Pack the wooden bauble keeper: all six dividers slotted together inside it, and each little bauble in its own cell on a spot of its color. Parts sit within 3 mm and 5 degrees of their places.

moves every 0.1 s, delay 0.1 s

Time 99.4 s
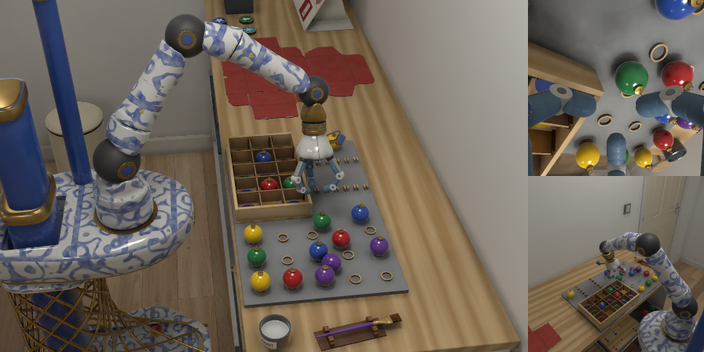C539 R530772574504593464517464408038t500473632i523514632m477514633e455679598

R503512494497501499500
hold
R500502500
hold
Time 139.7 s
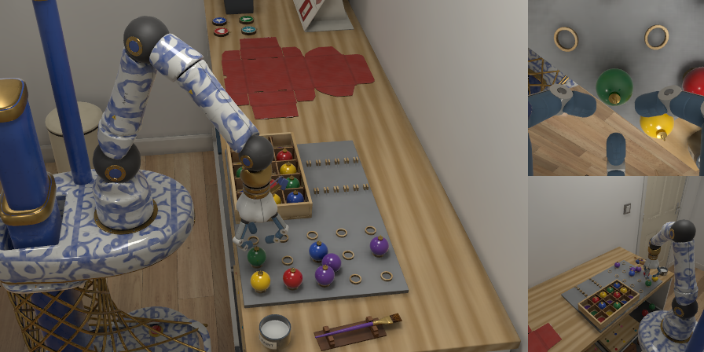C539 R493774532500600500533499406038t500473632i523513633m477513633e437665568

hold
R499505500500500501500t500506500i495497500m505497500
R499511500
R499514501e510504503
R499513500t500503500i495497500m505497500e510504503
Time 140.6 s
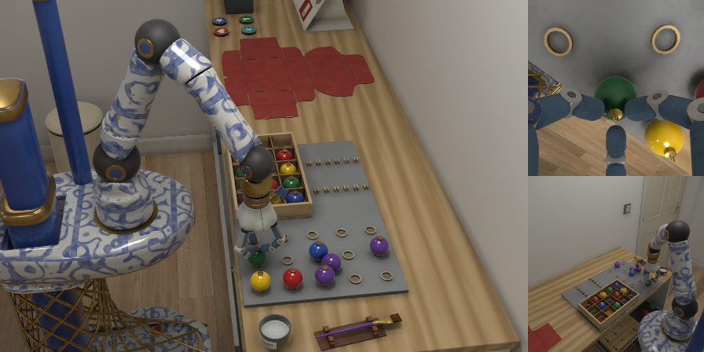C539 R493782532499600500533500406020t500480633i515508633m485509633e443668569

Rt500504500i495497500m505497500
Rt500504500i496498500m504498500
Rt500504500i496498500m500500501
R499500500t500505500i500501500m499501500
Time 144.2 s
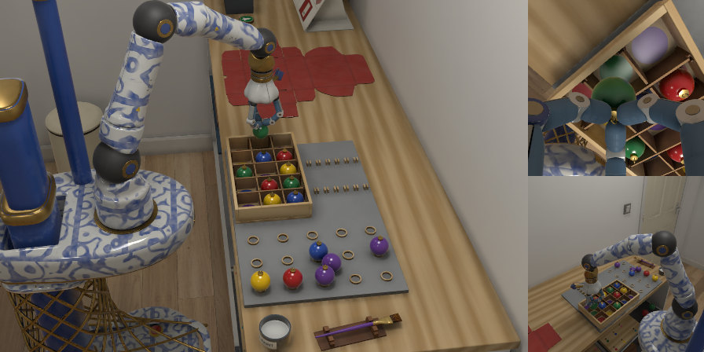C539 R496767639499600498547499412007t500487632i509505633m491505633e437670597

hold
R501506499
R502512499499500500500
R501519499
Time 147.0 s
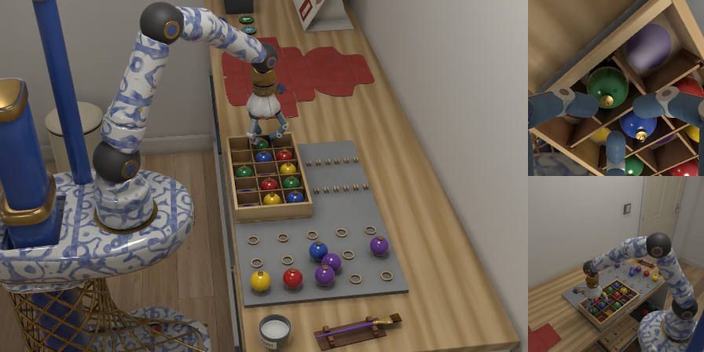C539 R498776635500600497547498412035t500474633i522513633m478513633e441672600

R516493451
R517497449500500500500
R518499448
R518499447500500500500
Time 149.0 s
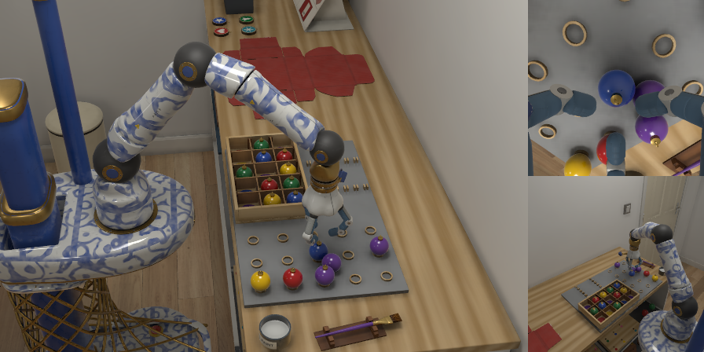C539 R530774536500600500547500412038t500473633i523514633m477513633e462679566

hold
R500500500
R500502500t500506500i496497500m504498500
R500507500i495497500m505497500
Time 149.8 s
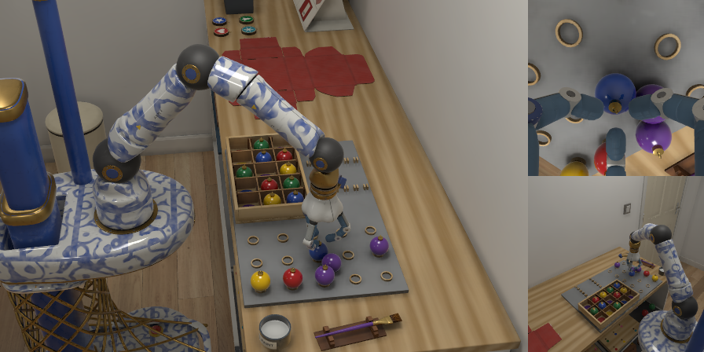C539 R530778536500600500547500412026t500479633i518510633m482510633e464680566

R500508500t500504500i495497500m505497500
R500504499t500504500i495497500m505497500
Rt500504500i495497500m505497500
Rt500505499i495497499m505497499
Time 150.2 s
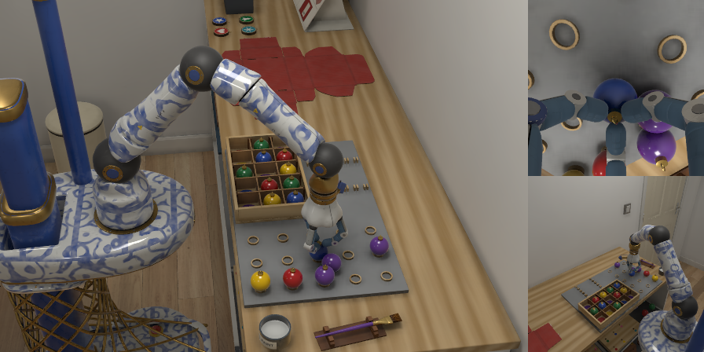C539 R530782536500600500547500412012t500484633i511507633m488507633e465681566

Rt500505499i495497499m505497499
Rt500500499i499499499m501499499
Rt500502498i496498497m504498497
Ri495497496m505497496
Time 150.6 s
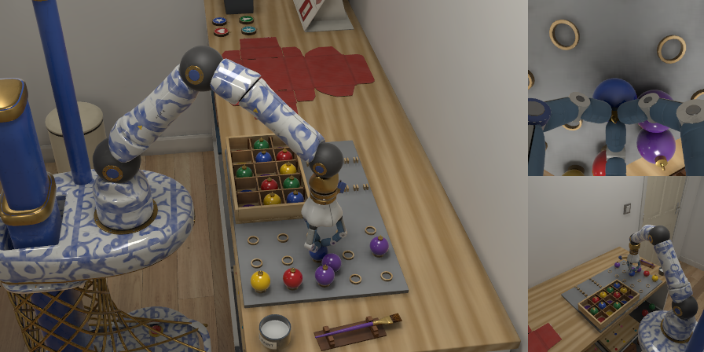C539 R530782536500600500547500412008t500486633i509505633m491505633e465681566

Rt500503498
R499497500
R499488501t500503498
R497478504t500504498i494497496m506497496
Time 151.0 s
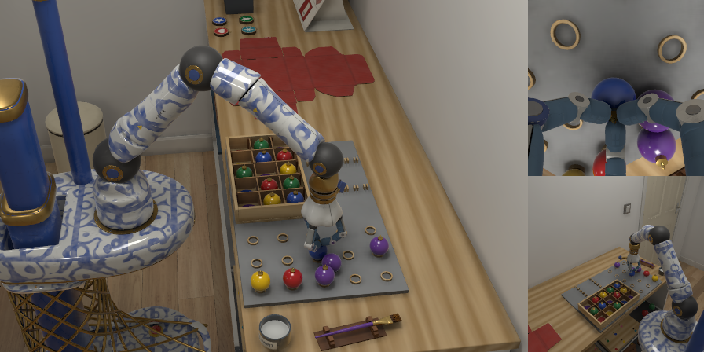C539 R530781536500600500547500412007t500486632i509505633m491505633e465681566

R493470510t500504497i494497495
R486470518t500505497i493496495m507496495
R480474526
R476480532
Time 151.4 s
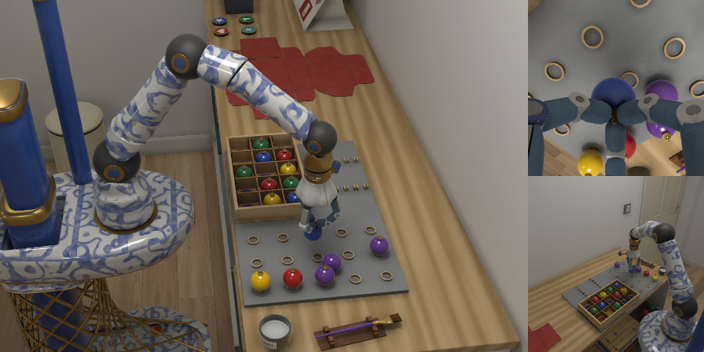C539 R526769542500600500547500412007t500487632i509505633m491505633e458676569

R472486537
R469492539
R468497541
R467499542
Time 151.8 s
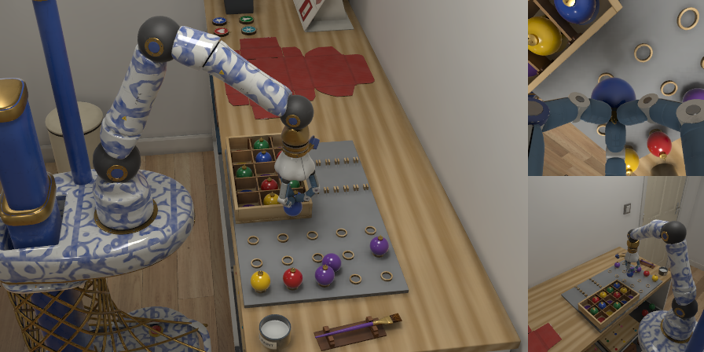C539 R514764558501600500547499412007t500487632i509505633m491505633e443668573

R467500543
R467500542
R468500541
R470501539
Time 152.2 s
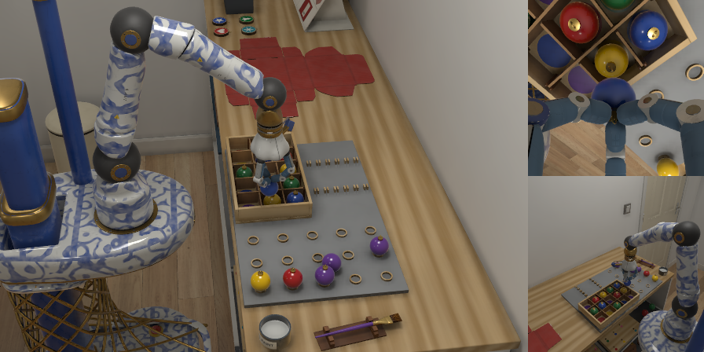C539 R500764576501600500547499412007t500487632i509505633m491505633e430663575

R472502536
R476504530
R484505521
R491505512
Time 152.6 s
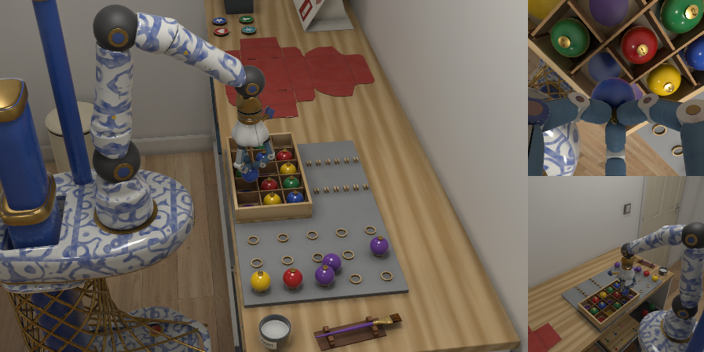C539 R489766590501600500547499412007t500487632i509505633m491505633e421662574

R496503505
hold
hold
hold
R500506499499500500500
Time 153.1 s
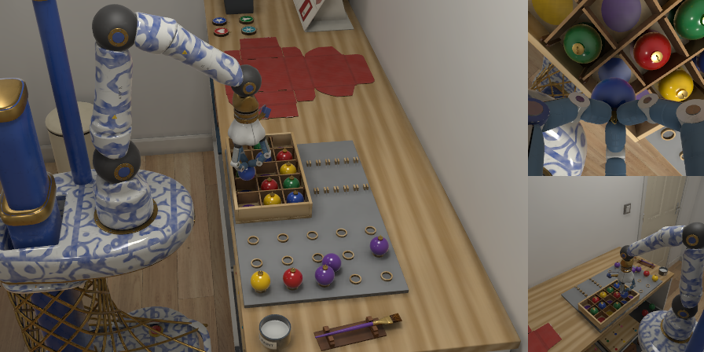C539 R487767593500600500547500412007t500487632i509505633m491505633e421662574

R499513499
R499519500
R499522500
R500520499
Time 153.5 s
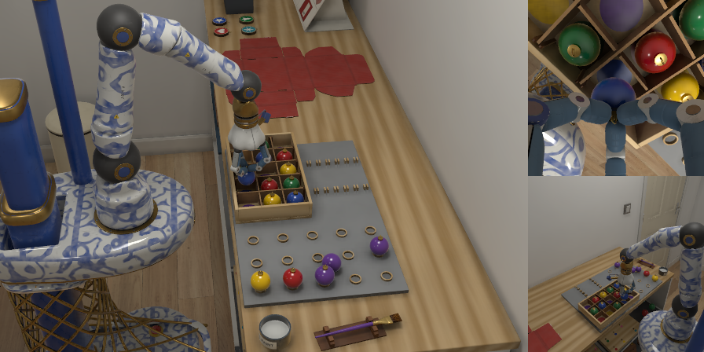C539 R487772592500600499547499412007t500487632i509505633m491505633e423662576

R500517499
R500512500500500499500
R500508500
hold
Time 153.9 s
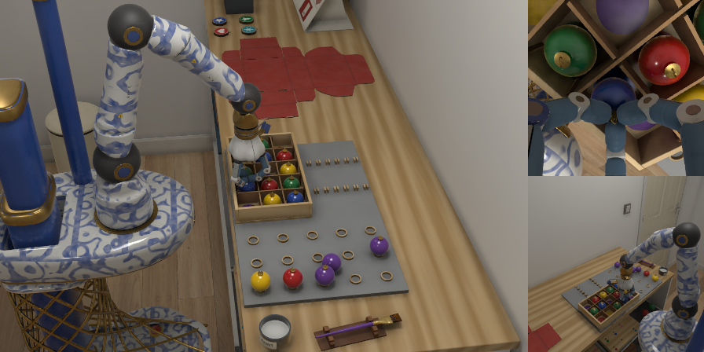C539 R487779592500600499547499412007t500487632i509505633m491505633e428663578

hold
hold
R500500500t500502499i496498498m504498498
R500501500t500501500i499500500m501500500
Rt500499500i501500500m499500500
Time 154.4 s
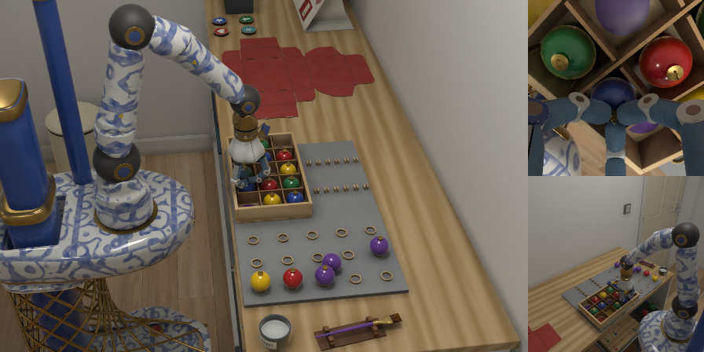C539 R487780592501600499547499412007t500487632i509505633m491505633e428663578

Rt500498500i502501500m498501500
Rt500497499i502501499m498501499
Rt500497500i503502500m497502500
Rt500494500i507504500m493504500
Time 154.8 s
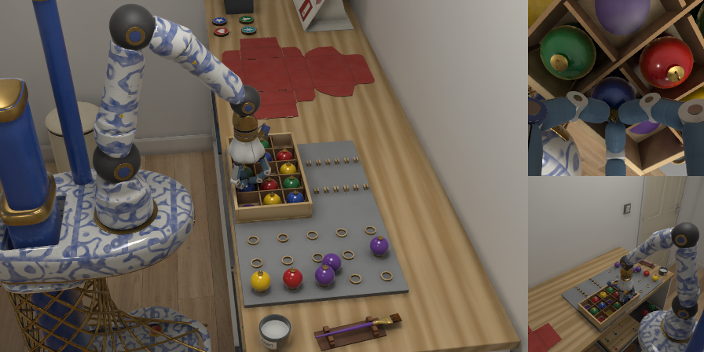C539 R487780592501600499547499412010t500485632i510506633m489506633e429663578

Rt500497500
Rt500498500
R500499500
R501492498t500494500i506504500m495504500
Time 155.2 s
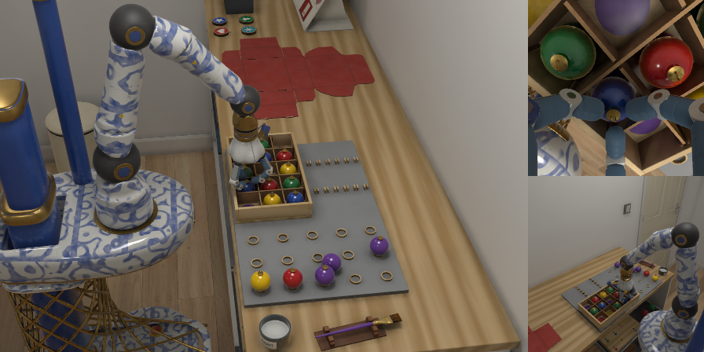C539 R487780592501600499547499412023t500480632i516509633m483509633e429663578

R503484493t500493500i507504500m494504500
R508483479
R513487464
R517492455
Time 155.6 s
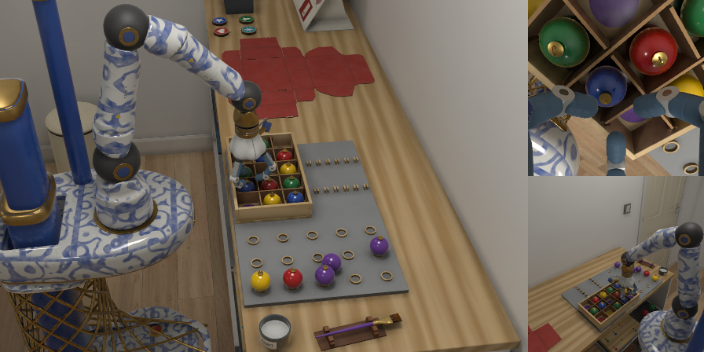C539 R489775588501600499547499412036t500474632i522513633m478513633e426663576

R518496451
R519498449
R519499448
R519500448
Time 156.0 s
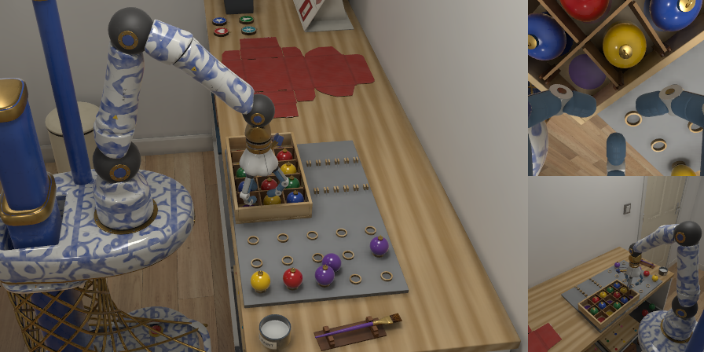C539 R495773570501600500547500412038t500473632i524514633m477513633e430663573

R519500448
R519500449500500500500
R519500448
R519501450
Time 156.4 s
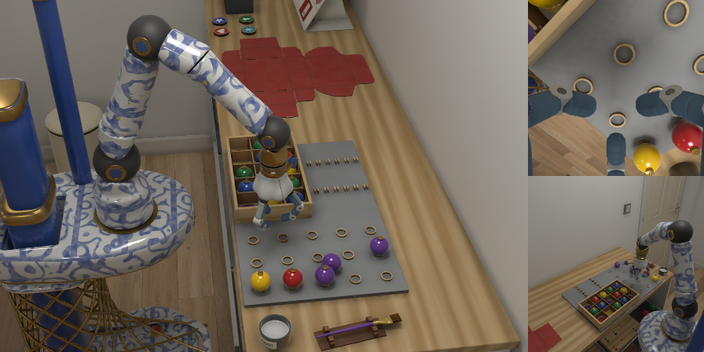C539 R504773545500600500547500412038t500473632i524514633m477513633e440667570

R518501451
R516502455
R515502459
R511503470
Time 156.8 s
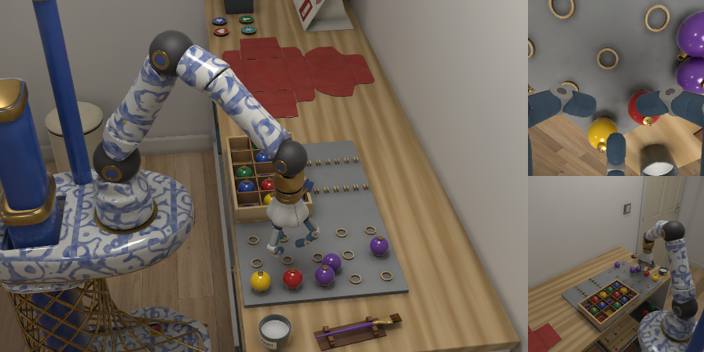C539 R511773525500600500547500412038t500473632i524514633m477513633e452672563

R507504482
R503502492
R501501497
hold
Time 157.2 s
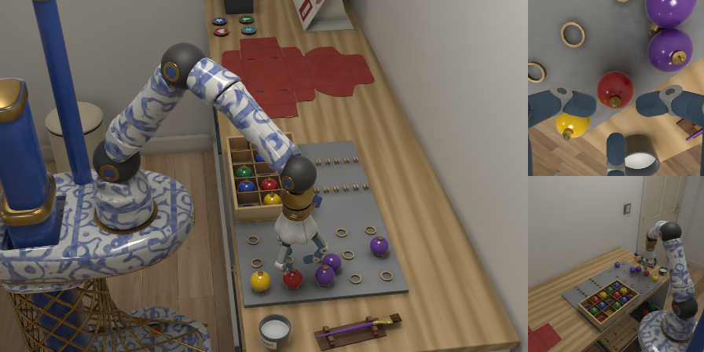C539 R514774515500600500547500412038t500473632i524514633m477513633e457676559

hold
R499505500t500504500i497498500m503498500
R498510500t500507500i495497500m504497500
R498512499t500506500m504497500
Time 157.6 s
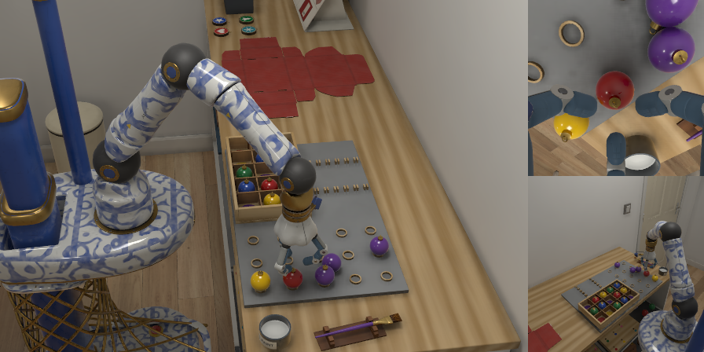C539 R514776515500600500547500412035t500475632i523513633m478513633e457676559

R499512499i495497500m505497500
R499511500t500502500i495497500m505498500
R499509501t500502500i495497500m505498500
R500505500t500503500i495497500m505497500
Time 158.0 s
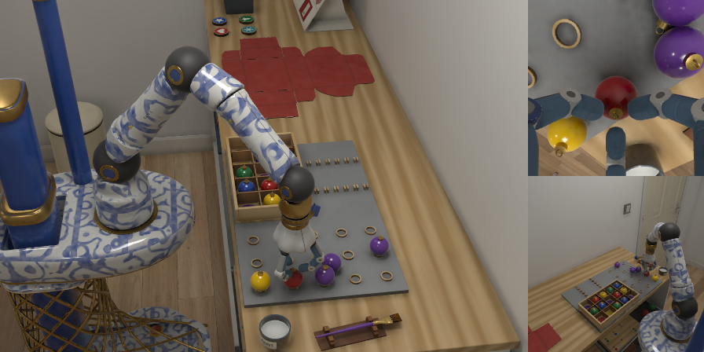C539 R514781515500600500547500412023t500480632i517509633m484510633e459677558

Rt500504500i495497500m505497500
Rt500504500i495497500m505497500
Rt500504500i495497499m505497499
Rt500504500i495497500m505497500
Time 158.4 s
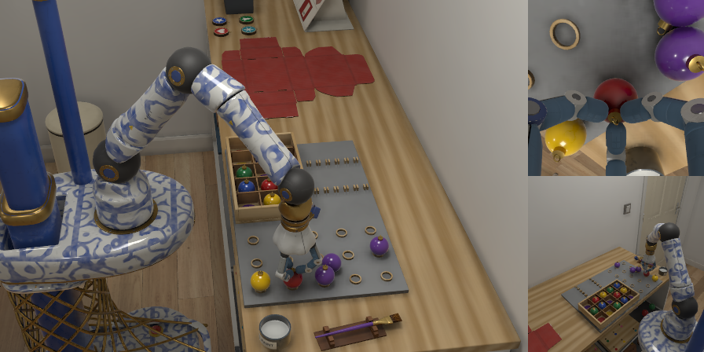C539 R514782515500600499547499412013t500484633i512507633m488507633e459678558

Rt500504500i495497500m505497500
Rt500501499i498499498m502499498
Rt500502498i496498496m504498496
R500500501t500503497m504497495
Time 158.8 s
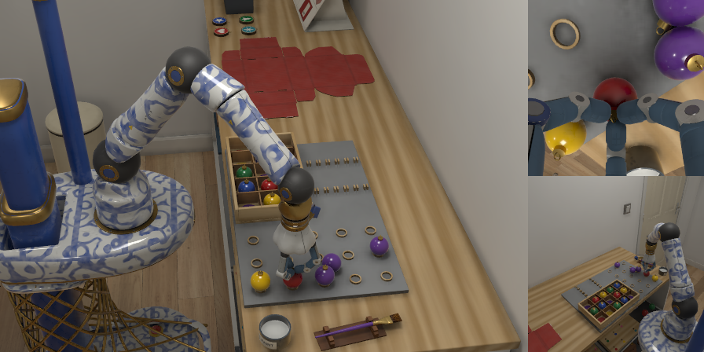C539 R514782515500600499547499412007t500486633i509505633m491505633e459678558

R500491502t500503498
R499482503t500503498i495498496m505497496
R497473509i494497496
R495470517t500504497i494497495m506497495
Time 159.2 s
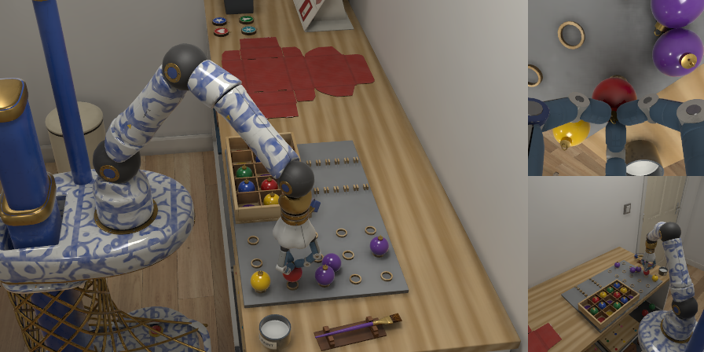C539 R513777516500600499547499412007t500486632i509505632m491505632e457676559

R492472528500499500500i493496495m507496495
R490477536
R488484542
R487490546501499501500
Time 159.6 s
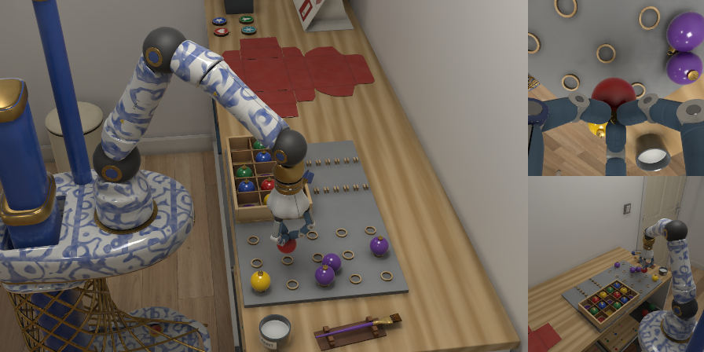C539 R510766529501600499548499412007t500486632i509505632m491505632e447670565

R486496550501498501500
R486499551
R486499552
R486499552500499501500
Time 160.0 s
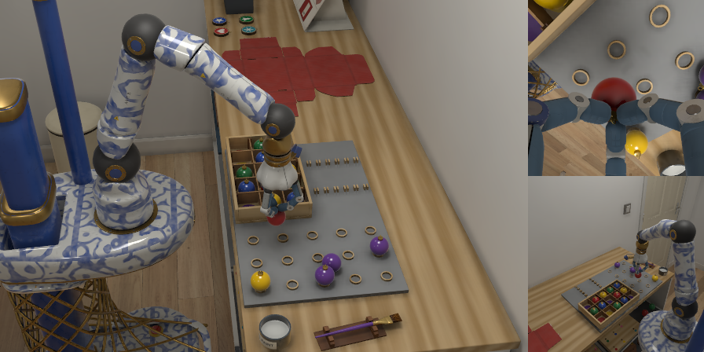C539 R505764547501600499549499413007t500486632i509505632m491505632e436665570

R486500551
R485500552501499500500
R485500552501499500500
R486500552
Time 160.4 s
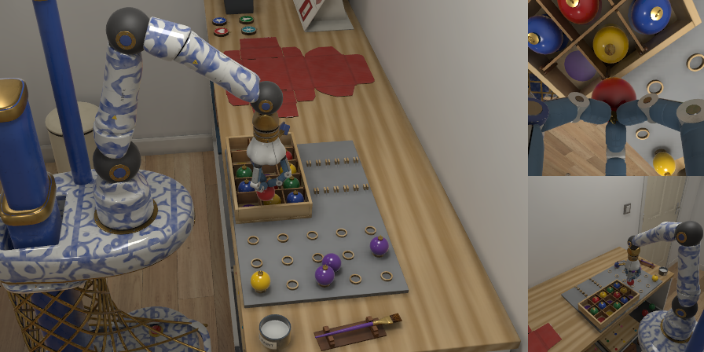C539 R498764572501600499551499414007t500486632i509505632m491505632e428663573

R486500551501499501500
R485500552501498501500
R485500552
R486500551500499500500
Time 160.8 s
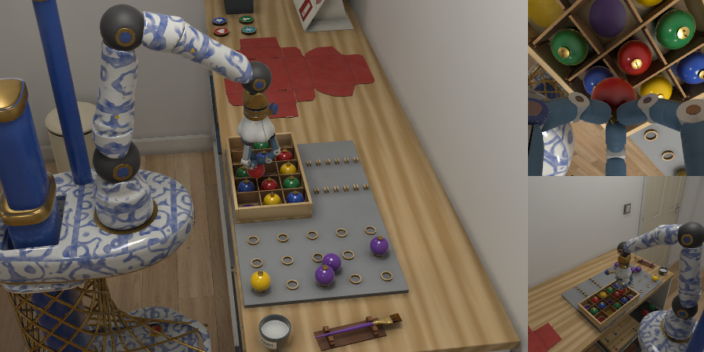C539 R492764595500600499552499415007t500486632i509505632m491505632e424662576

R487500550500499500500
R486500551501499500500
R486501549501499501500
R487501547501499501500
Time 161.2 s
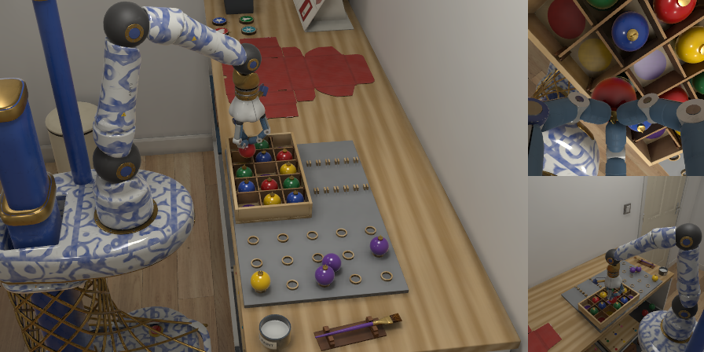C539 R486764616500600499553499415007t500486632i509505632m491505632e425663580

R488502545
R489503540501499500500
R492505528
R495505517
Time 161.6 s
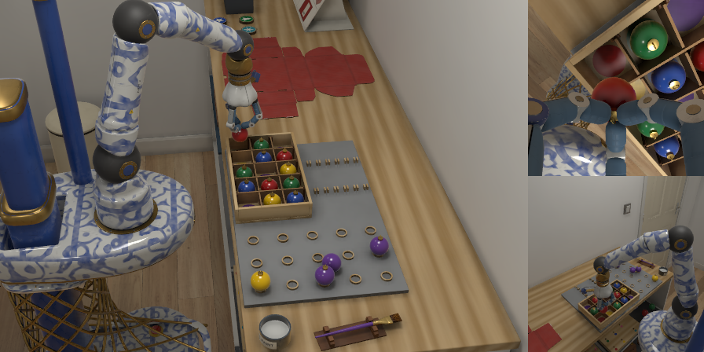C539 R482765633500600499554499416007t500486632i509505632m491505632e429665587

R498503508
hold
hold
R500500499
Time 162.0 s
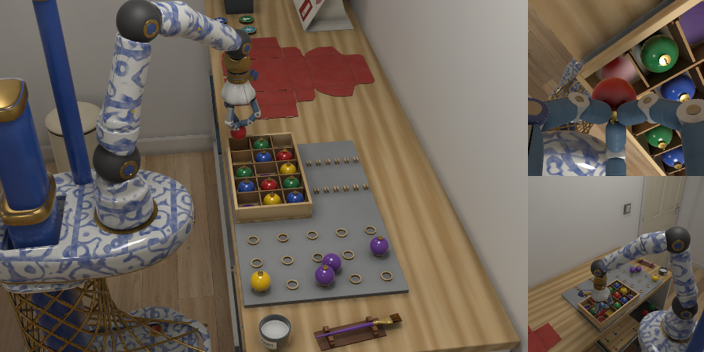C539 R481767638500600499555500416007t500486632i509505632m491505632e430665589

R500501499
R502506498
R504512498500500501500
R503518498
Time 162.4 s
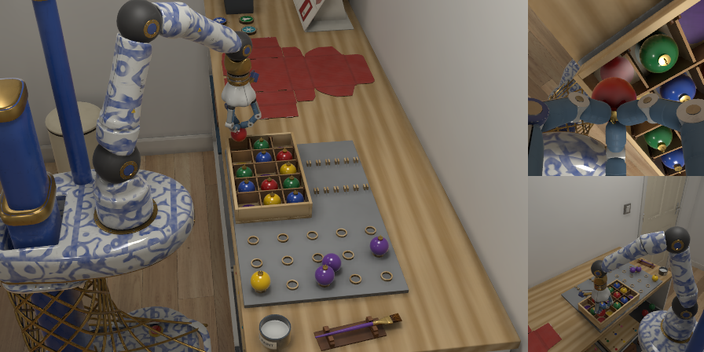C539 R481769637499600500555500416007t500486632i509505632m491505632e430665589

R501522499
R500520500
R500517500
R500512500
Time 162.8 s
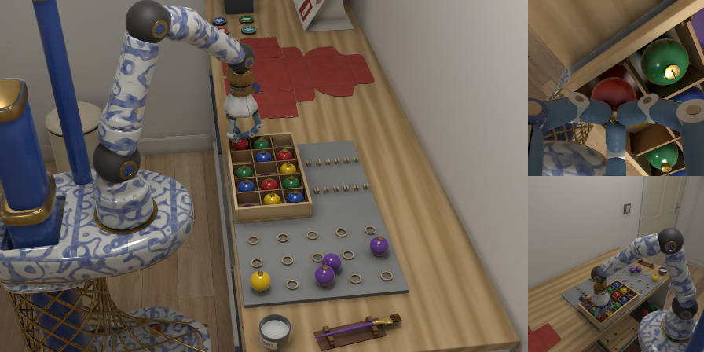C539 R482776637499600499555500416007t500486632i509505632m491505632e434667592

R499508500
hold
hold
hold
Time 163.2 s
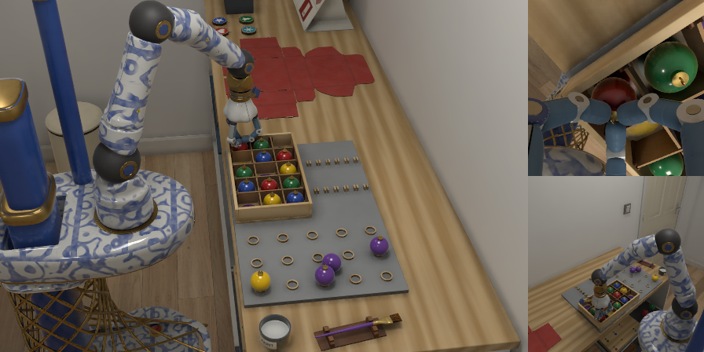C539 R482780637499600500555500416007t500486632i509505632m491505632e436668593

hold
R500500499t500503498i495497496m506497496
R500501499t500501500i498499499m502499499
Rt500499500i501500500m499500500
Rt500498500i501501500m499501500
Rt500498500i502501500m498501500
